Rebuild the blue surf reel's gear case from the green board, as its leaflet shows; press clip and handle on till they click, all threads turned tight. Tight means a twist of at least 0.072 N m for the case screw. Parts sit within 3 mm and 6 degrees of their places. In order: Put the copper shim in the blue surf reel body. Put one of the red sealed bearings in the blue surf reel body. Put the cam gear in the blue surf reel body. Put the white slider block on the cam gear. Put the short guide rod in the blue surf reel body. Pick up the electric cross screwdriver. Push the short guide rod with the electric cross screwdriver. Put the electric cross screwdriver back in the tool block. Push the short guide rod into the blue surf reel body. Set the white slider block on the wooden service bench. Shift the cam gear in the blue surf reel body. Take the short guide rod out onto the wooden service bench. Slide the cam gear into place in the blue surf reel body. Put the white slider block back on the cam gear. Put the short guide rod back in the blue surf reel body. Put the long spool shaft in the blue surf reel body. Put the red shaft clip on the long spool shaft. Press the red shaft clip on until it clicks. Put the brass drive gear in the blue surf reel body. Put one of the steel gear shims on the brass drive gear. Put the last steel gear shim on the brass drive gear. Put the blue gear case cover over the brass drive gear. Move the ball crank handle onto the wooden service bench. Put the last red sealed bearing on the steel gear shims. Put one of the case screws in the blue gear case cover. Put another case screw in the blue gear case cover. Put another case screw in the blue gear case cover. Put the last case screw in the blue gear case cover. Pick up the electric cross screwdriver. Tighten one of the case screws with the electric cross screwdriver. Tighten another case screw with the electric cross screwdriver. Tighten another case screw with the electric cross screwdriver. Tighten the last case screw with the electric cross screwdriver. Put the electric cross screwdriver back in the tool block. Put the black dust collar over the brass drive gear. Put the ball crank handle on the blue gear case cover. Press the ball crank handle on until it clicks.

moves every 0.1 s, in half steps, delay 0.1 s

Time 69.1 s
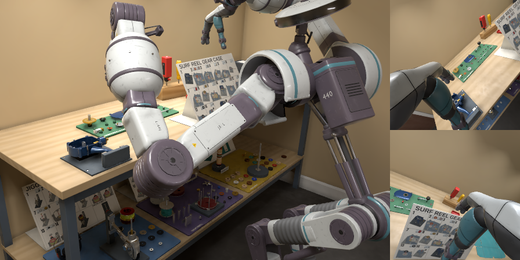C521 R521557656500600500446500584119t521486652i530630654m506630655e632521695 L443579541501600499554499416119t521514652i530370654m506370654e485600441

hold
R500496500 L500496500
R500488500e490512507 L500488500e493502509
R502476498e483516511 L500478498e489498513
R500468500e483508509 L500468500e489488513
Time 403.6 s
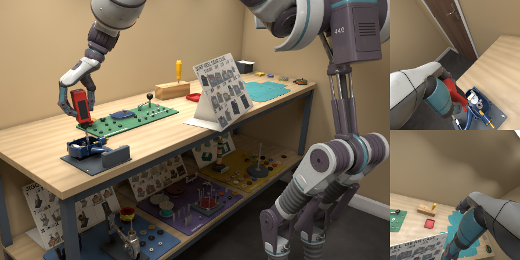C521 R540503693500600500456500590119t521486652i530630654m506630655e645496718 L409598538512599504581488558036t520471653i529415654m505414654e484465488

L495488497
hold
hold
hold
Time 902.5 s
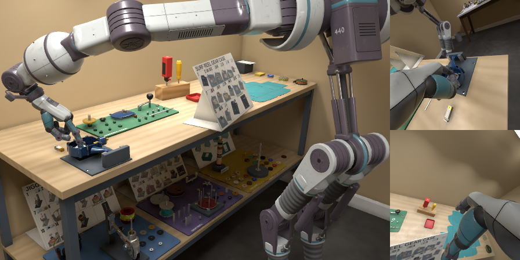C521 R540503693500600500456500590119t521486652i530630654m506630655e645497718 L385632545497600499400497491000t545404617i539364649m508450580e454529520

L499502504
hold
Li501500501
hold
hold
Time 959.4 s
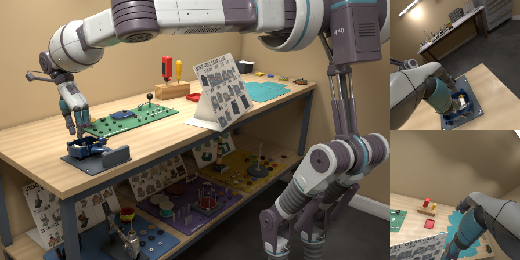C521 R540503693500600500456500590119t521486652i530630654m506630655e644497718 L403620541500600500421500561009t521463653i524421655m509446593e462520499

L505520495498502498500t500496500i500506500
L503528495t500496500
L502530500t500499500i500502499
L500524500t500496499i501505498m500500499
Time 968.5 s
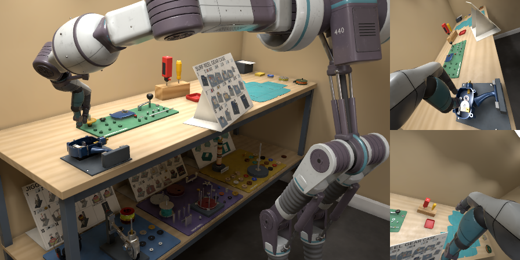C521 R540503693500600500456500590119t521486652i530630654m506630655e644497718 L407610543500600499492499400002t521458653i524425655m509446593e490513464

L498506498502468502500
L498508498500466500500
L498508498500466500500e516482489
L498510498500466502500
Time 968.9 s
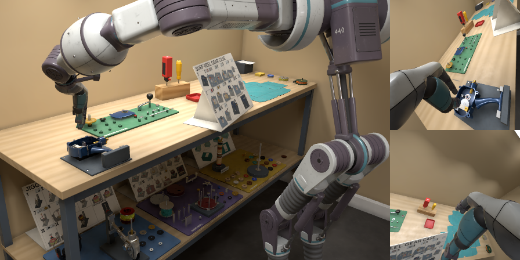C521 R540503693500600500456500590119t521486652i530630654m506630655e644497718 L407611542501600500518500402002t521458653i524425655m509446593e493509462

L497510496500466502500
L497512496500466502500
L496512499500466502500
L495514497500468502500
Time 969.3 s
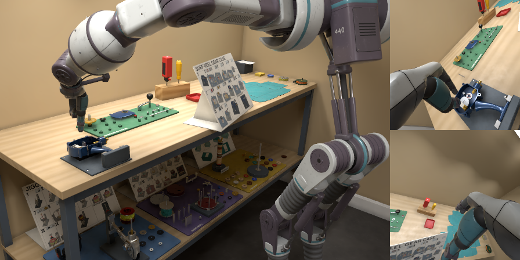C521 R540503693500600500456500590119t521486652i530630654m506630655e644497718 L406614542500600500542500409002t521458653i524425655m509446593e495503461

L495514497500470500500e488454521
L493516497498468500500e478448533
L493518497498468502500
L495518497500474502500
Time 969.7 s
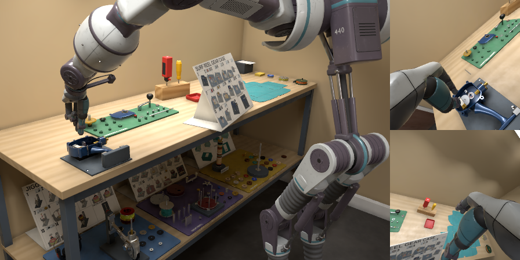C521 R540503693500600500456500590119t521486652i530630654m506630655e644497718 L405617541501600499563499422002t521458653i524425655m509446593e491493466

L496516499500480500500
L493514497500484500500
L496512499500486502500
L498510498498490502500
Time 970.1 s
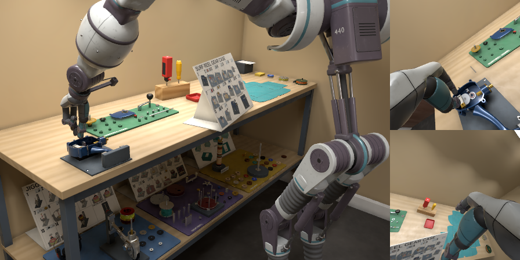C521 R540503693500600500456500590119t521486652i530630654m506630655e644497718 L404620540501600500575499434002t521458653i524425655m509446593e485483476

L498508498498494500500
hold
hold
hold
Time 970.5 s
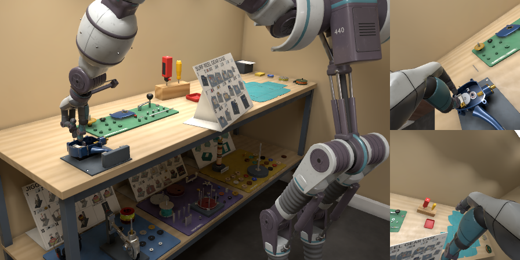C521 R540503693500600500456500590119t521486652i530630654m506630655e644497718 L403622540500600499579499438002t521458653i524425655m509446593e481478483

hold
hold
L500502500
L500512498502498500500
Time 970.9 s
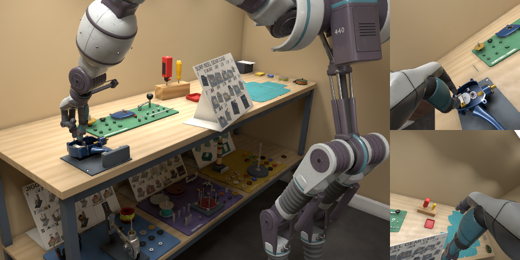C521 R540503693500600500456500590119t521486652i530630654m506630655e644497718 L403622540500600499579499438002t521458653i524425655m509446593e481478483

L501522496502496502500
L502524498
L500520500e494516499
L498514500
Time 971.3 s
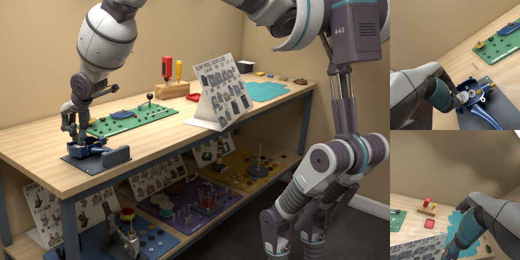C521 R540503693500600500456500590119t521486652i530630654m506630655e644497718 L404626539500600500580501440002t521458653i524425655m509446593e479480484

L500508500
hold
hold
hold
hold
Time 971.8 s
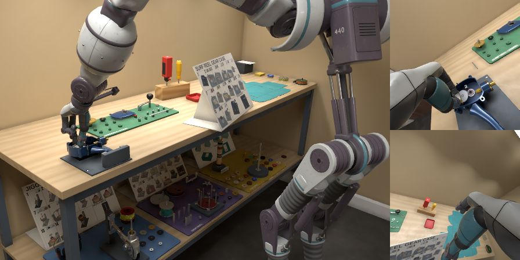C521 R540503693500600500456500590119t521486652i530630654m506630655e644497718 L404628539499600500580501440002t521458653i524425655m509446593e479482483

hold
L500502500
L500504500
hold
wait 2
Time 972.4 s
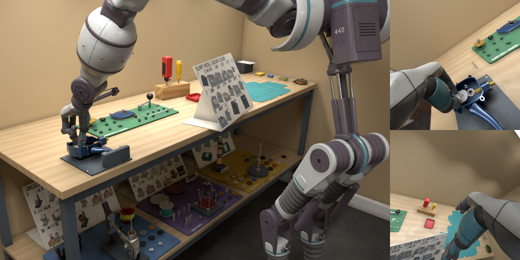C521 R540503693500600500456500590119t521486652i530630654m506630655e644497718 L404628539499600500580501440002t521458653i524425655m509446593e479483483

hold
hold
hold
L500502500
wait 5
L500502500
hold
L500502500
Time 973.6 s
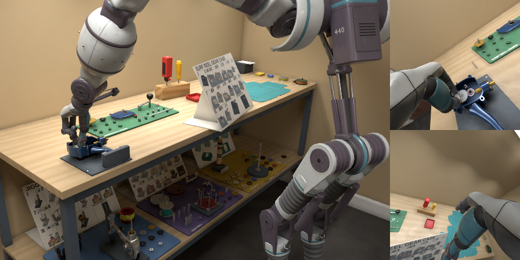C521 R540503693500600500456500590119t521486652i530630654m506630655e644497718 L404629539499600500580501440002t521458653i524425655m509446593e479483483

hold
hold
hold
Lt501501500
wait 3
L498502500
hold
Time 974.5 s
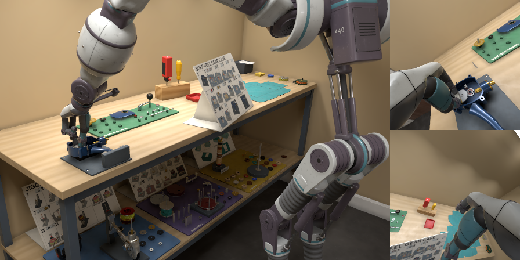C521 R540503693500600500456500590119t521486652i530630654m506630655e644497718 L404629539499600500580501440002t522458653i524425655m509446593e478483483

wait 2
Lt499497500i500502500
Lt499496500i500504500
Lt499495500
Lt500501500
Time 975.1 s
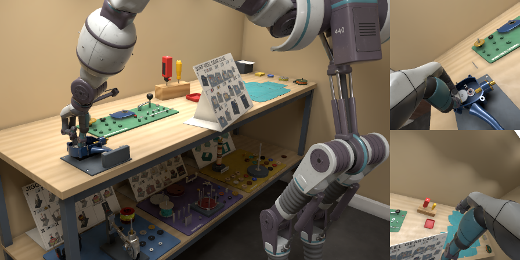C521 R540503693500600500456500590119t521486652i530630654m506630655e644497718 L403629539499600500580501440001t521457653i524427655m509446593e478483483

Lt501496499
Lt501493498i501506498m500500497
Lt501489497i501509497m500501496
hold
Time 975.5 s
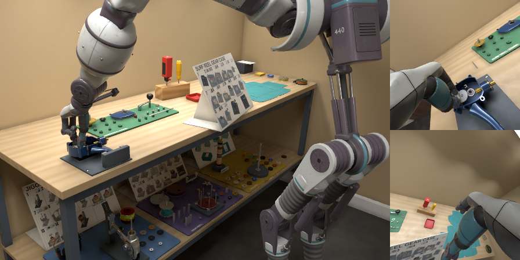C521 R540503693500600500456500590119t521486652i530630654m506630655e644497718 L403629539499600500580501440000t521457654i524427655m509446591e478483483

Lt501490497m500500496
Lm500500496
Lm500500496
Lm500500496
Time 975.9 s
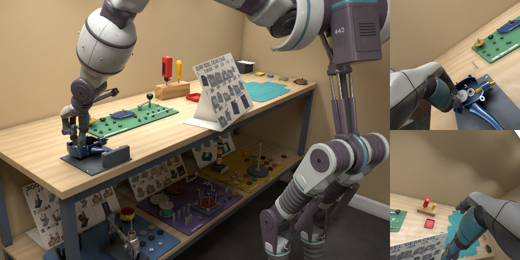C521 R540503693500600500456500590119t521486652i530630654m506630655e644497718 L403629539499600500580501440000t521457653i524427655m509446586e478483483

hold
Lm500500496
hold
Lm500499497
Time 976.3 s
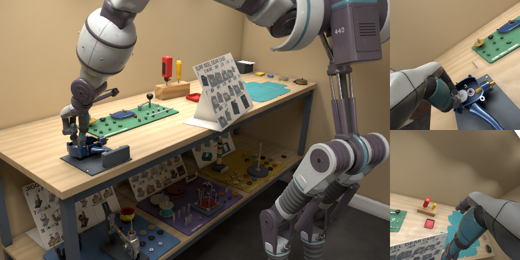C521 R540503693500600500456500590119t521486652i530630654m506630655e644497718 L403629539499600500580501440000t521457653i524427655m509446582e478483483

hold
hold
L500500500m500499498
L500498500
L498496502
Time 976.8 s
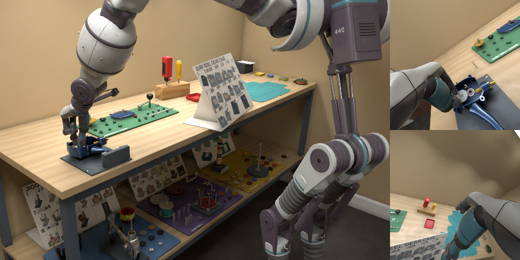C521 R540503693500600500456500590119t521486652i530630654m506630655e644497718 L403629539499600500580501440001t521457653i524427655m509445580e478483483

L498496502
hold
L500498500
hold
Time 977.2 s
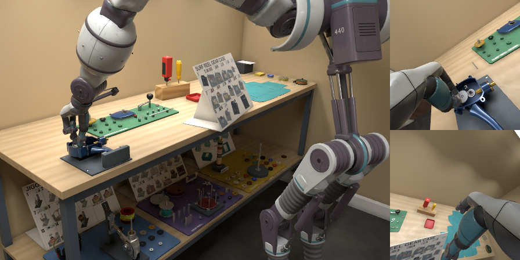C521 R540503693500600500456500590119t521486652i530630654m506630655e644497718 L403628540499600500580501440001t521457653i524427655m509444578e478483484

hold
hold
L498496500
L498492500
L498486502
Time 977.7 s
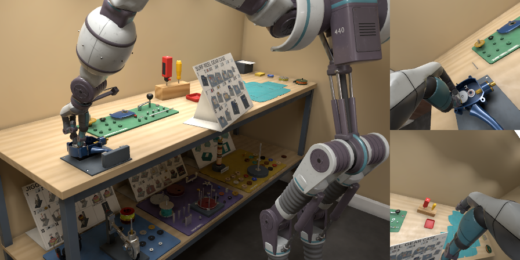C521 R540503693500600500456500590119t521486652i530630654m506630655e644497718 L403627540499600500580501440001t521457653i524427655m509444578e479482483

L496482503
L496482503
L496486503
hold
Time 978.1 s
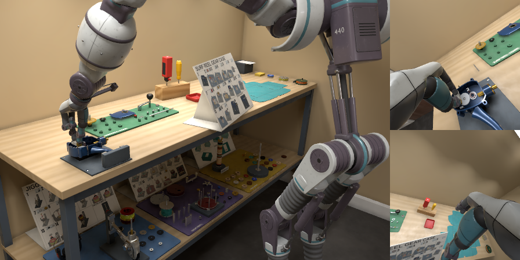C521 R540503693500600500456500590119t521486652i530630654m506630655e644497718 L402624540499600500580501440001t521457653i524427655m509444578e479480484

L500498500
hold
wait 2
L502504498
L504510497
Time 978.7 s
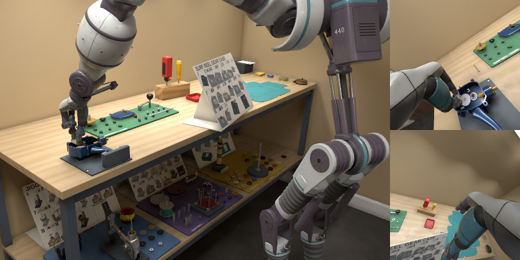C521 R540503693500600500456500590119t521486652i530630654m506630655e644497718 L402623540499600500580501440001t521457653i524427655m509444578e480480484

L502514498
L500514498
L500510500
L500508502
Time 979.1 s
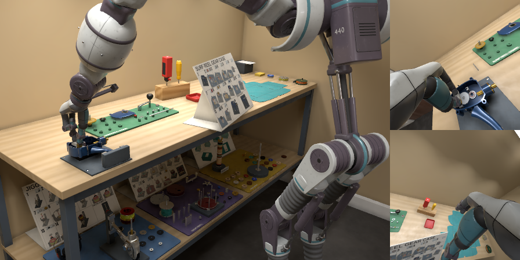C521 R540503693500600500456500590119t521486652i530630654m506630655e644497718 L403626540500600500580500440001t521457653i524427655m509444578e479481483

L500506500
L500506500
hold
hold
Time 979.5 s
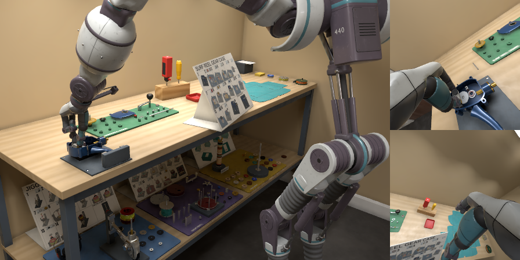C521 R540503693500600500456500590119t521486652i530630654m506630655e644497718 L403627540499600500580501440001t521457653i524427655m509444578e479482484

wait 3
L500502500
L500504500
L500504500
L500504500
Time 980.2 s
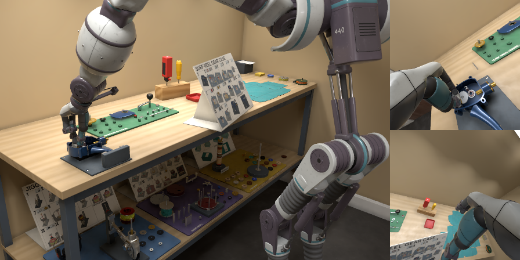C521 R540503693500600500456500590119t521486652i530630654m506630655e644497718 L403628540499600500580501440001t521457653i524427655m509444578e478483484

hold
hold
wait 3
L500500500500498500500
hold
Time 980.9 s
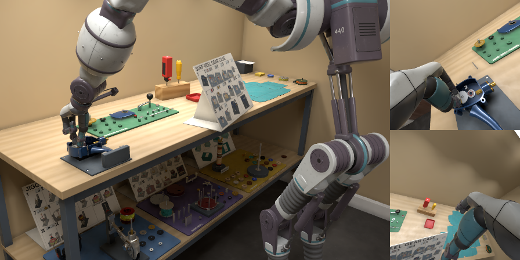C521 R540503693500600500456500590119t521486652i530630654m506630655e644497718 L403628540499600500580501440001t521457653i524427655m509444578e478483484

Lt501493498i501506498m500500502
Lt500498499i500502499m500501509
Lt500501500i500498500m500500509
Lt500502500m500501511
